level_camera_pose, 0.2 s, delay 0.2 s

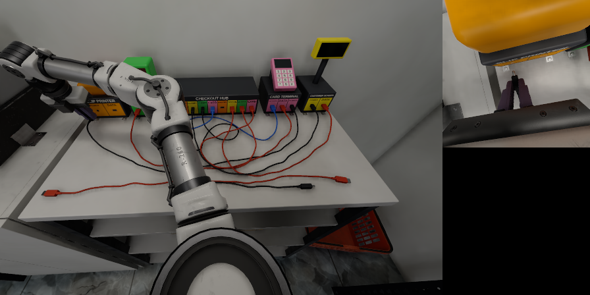R -473 377 485, -1 95 30, 100 0 5, 11. Base. Head 0 49. Camera 428, 0 75 66, 100 0 0
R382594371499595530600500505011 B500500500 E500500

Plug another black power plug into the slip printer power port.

R382595377498595531600500504000 E500499
